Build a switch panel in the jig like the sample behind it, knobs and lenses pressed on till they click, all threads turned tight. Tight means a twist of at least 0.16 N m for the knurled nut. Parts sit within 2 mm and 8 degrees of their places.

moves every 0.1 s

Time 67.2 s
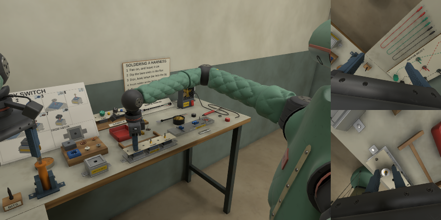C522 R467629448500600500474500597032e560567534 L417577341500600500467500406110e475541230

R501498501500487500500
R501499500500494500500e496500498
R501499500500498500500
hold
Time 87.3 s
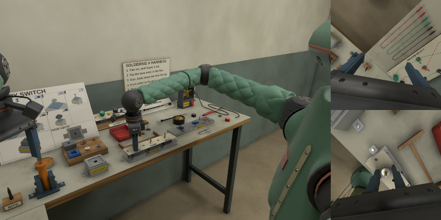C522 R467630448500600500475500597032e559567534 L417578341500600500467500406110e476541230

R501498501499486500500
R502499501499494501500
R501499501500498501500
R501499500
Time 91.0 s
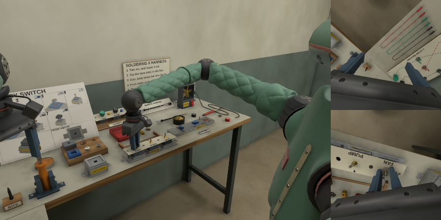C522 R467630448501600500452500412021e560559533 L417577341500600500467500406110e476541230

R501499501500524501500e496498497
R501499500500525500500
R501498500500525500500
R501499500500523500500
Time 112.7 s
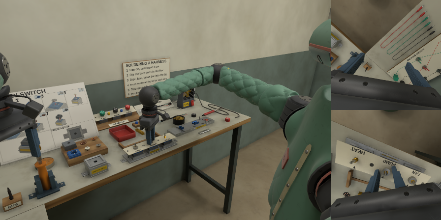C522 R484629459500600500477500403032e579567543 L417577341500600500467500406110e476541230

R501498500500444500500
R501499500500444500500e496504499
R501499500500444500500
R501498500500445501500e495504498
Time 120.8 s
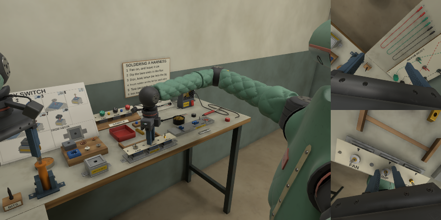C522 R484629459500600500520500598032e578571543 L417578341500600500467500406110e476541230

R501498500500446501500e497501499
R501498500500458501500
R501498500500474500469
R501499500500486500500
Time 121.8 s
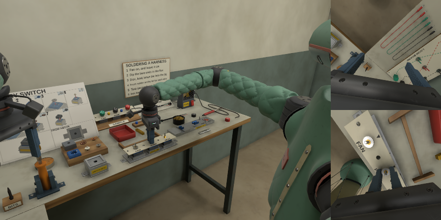C522 R483629459500600500463500593021e578571543 L417577341500600500467500406110e476541230

R501499499500523500500
R501499499500546500500e496500499
R501499500500555500500
R501499500500556500500e495500498
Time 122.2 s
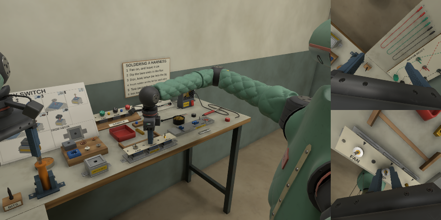C522 R484629459500600500515500599021e578571543 L417577341500600500467500406110e476541230

R501499500500557500500
R501499500500555500500e497499499
R501499500500555500500
R501499500500557500500e495500498
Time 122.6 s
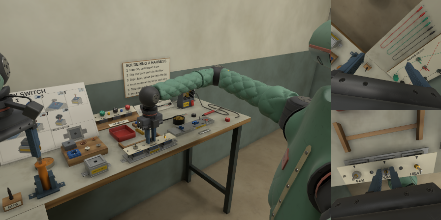C522 R484629459500600500584500555021e578570543 L417578341500600500467500406110e476541230

R501499500500555500500
R501499500500555500500e495499498
R501499500500556500500
R501499500500556500500e496497498
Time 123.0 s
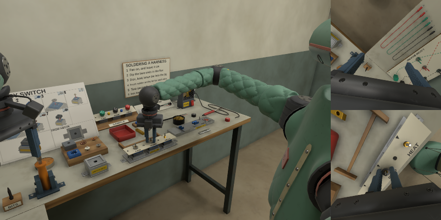C522 R484629459500600500597500477021e578569543 L417577341500600500467500406110e476541230

R501499500500556500500
R501499500500556500500
R501499500500556500500e495500498
R501499500500555500500
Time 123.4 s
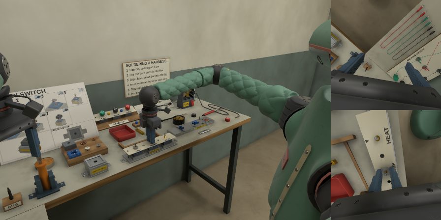C522 R484629459500600500549500413021e579568543 L417577341500600500467500406110e476541230

R501499500500556500500e494498497
R501499500500555500500
R501499500500556500500e497498499
R501499500500557500500
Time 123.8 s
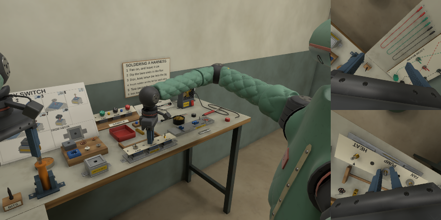C522 R484629459500600500469500405021e579567543 L417577341500600500467500406110e476541230

R501499500500555500500e494499497
R501499500500555500500
R501499500500556500500e494498497
R501499500500556500500
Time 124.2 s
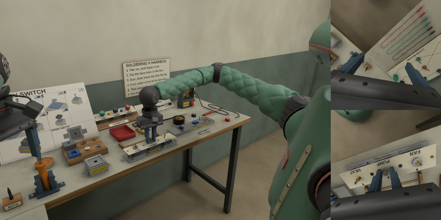C522 R484629459500600500409500459021e579565542 L417577341500600500467500406110e476541230

R501499500500555500500
R501499500500554500500e495500498
R501499500500541500500
R501499500500526500510
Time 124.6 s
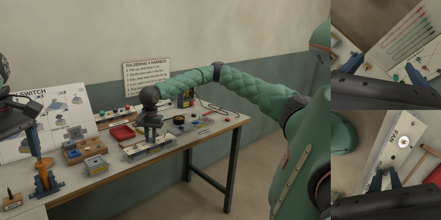C522 R484629459500600500404500529021e579565542 L417577341500600500467500406110e476541230

R501499500500513500500
hold
hold
R501498499500496500500
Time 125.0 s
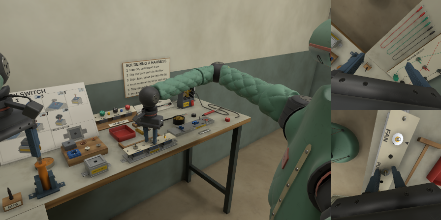C522 R484629459500600500408500540031e579565542 L417577341500600500467500406110e476541230

R501498499500477500500e495500498
R501499500500457500500
R501499500500447500500e497504500
R501498500500444500500
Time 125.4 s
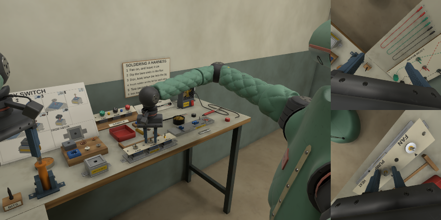C522 R484629459500600500401500488031e579565542 L417577341500600500467500406110e476541230

R501498500500445500500e494504498
R501499500500445500500
R501499500500445500500e497504500
R501499500500445500500
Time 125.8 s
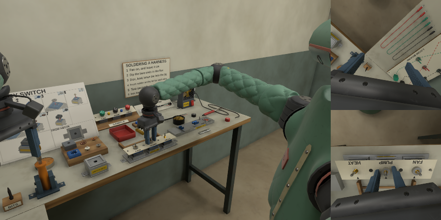C522 R484629459500600500441500419031e578566542 L417577341500600500467500406110e476541230

R501498500500445500500e496502499
R501499500499445500500
R501499500499444500500
R501499500500444501500e495504498
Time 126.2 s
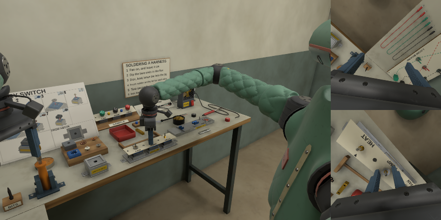C522 R484629459500600499519499402031e579568543 L417577341500600500467500406110e476541230

R501499500500445501500
R501498500500445500500
R501499500500444500500e494505498
R501499500500444500500
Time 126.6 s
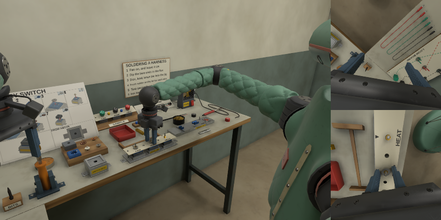C522 R484629459500600499585499447031e578569543 L417577341500600500467500406110e476541230

R501499500500445501500e494502497
R501499500500445501500
R501498500500445500500
R501498500500445500500e496503499
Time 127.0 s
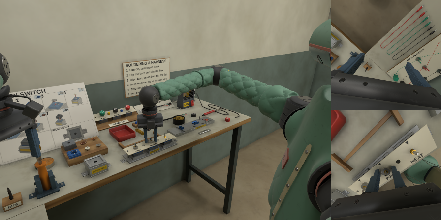C522 R484629459500600500597500525031e578570543 L417577341500600500467500406110e476541230

R501499499500445500500
R501499499500444501500e495503498
R501499500500443501500
R501498500500445500500e496503499
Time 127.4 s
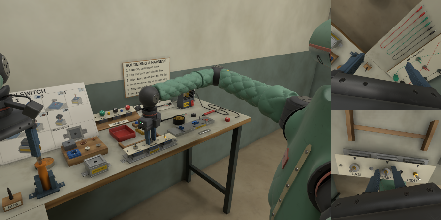C522 R483629459500600500547500588031e578570543 L417577341500600500467500406110e476541230

R501499500500445500500
R501498500500447500500e496504499
R501499500500460500500
R501499500500474500469
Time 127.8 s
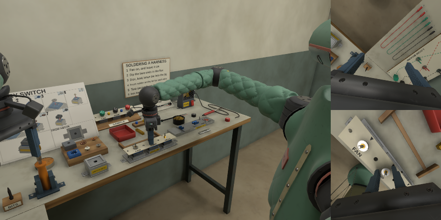C522 R483629459500600500476500597031e578571543 L417577341500600500467500406110e476541230

R501499500500487500500
R501498500500493500500
hold
hold
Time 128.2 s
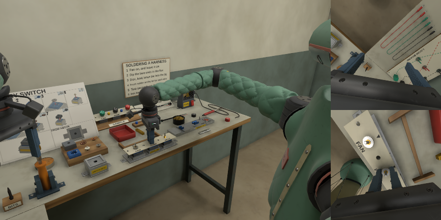C522 R483629459500600500463500593021e578572543 L417577341500600500467500406110e476541230

hold
hold
R501499500500523500500e497497499
R501499500500546500500
R501499499500555500500
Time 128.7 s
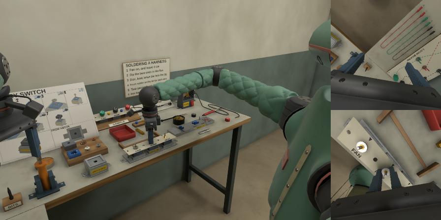C522 R484629459500600500495500600021e578571543 L417577341500600500467500406110e476541230

R501499499500556500500e496501499
R501499500500556500500
R501499500500555500500e497499499
R501499500500556500500
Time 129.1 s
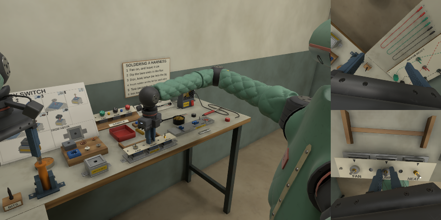C522 R484629459500600500569500572021e578570543 L417577341500600500467500406110e476541230

R501499500500557500500e494499497
R501499500500556500500
R501499500500556500500e494498497
R501499500500556500500
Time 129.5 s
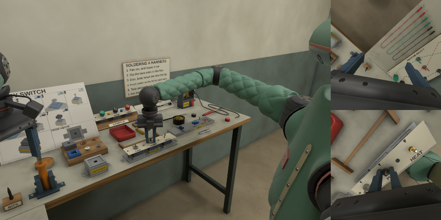C522 R484629459500600500600500497021e579569543 L417577341500600500467500406110e476541230

R501499500500555500500
R501499500500555500500e494499497
R501499500500556500500
R501499500500557500500e494498497
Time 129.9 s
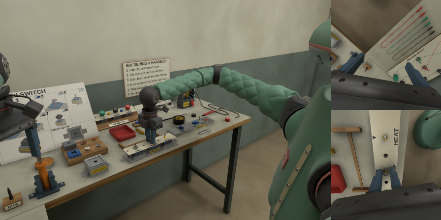C522 R484629459500600500566500425021e579568543 L417577341500600500467500406110e476541230

R501499500500557499500
R501499500500556500500e494499497
R501499500500555500500
R501499500500556500500e495500498
